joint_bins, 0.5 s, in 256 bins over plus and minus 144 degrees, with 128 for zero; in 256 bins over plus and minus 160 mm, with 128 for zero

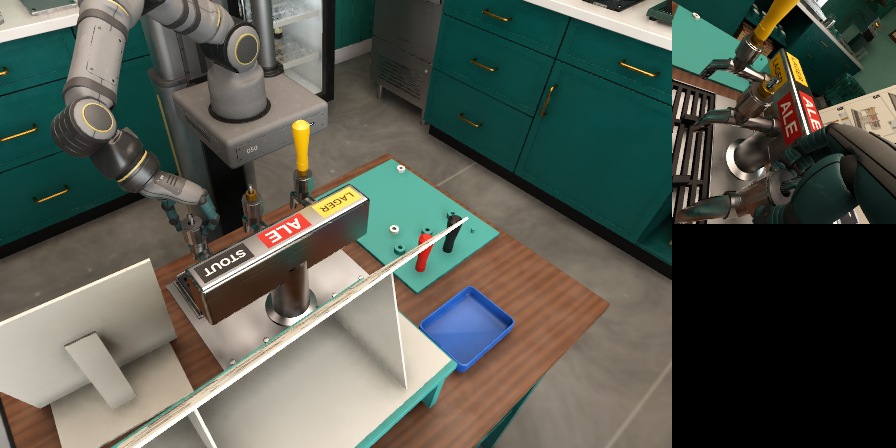R joints 79 45 42 77 9 69 -97, 419 -294 213, 0 -1 -100, 67 74 -1, 28, tips 12 16 105, 20 57 105, 5 58 105. Torso joints 553. Base. Camera 968 -458 747, -54 46 -71, 63 77 2

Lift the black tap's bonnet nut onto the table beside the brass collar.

128 127 128 127 128 129 129 44 128 128 128 128 128 128 128 128 128 128 128 128 128
